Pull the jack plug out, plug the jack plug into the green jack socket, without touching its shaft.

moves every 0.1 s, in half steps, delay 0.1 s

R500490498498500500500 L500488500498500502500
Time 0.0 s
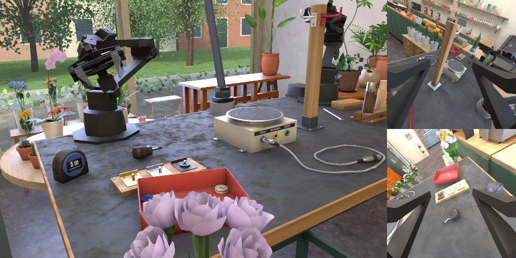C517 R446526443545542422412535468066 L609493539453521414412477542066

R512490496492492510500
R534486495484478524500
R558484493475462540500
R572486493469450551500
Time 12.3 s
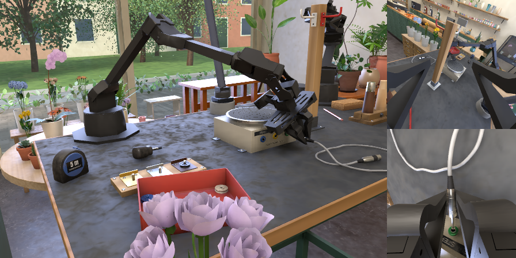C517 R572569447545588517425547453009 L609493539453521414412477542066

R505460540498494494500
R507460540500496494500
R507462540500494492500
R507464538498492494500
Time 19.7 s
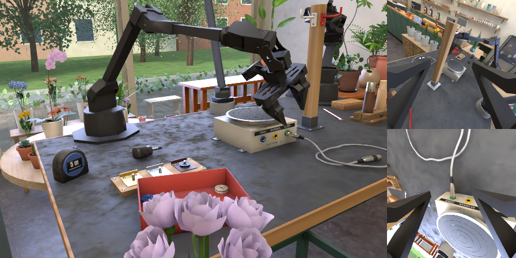C517 R562551445539588527426548453066 L609493539453521414412477542066

hold
hold
hold
hold
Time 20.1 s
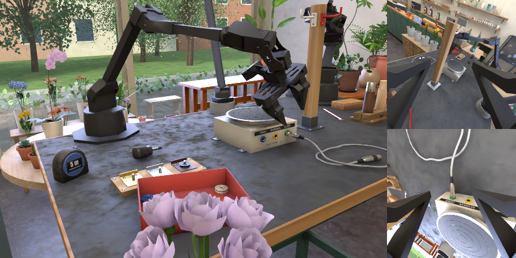C517 R562551445539588527426548453066 L609493539453521414412477542066

done
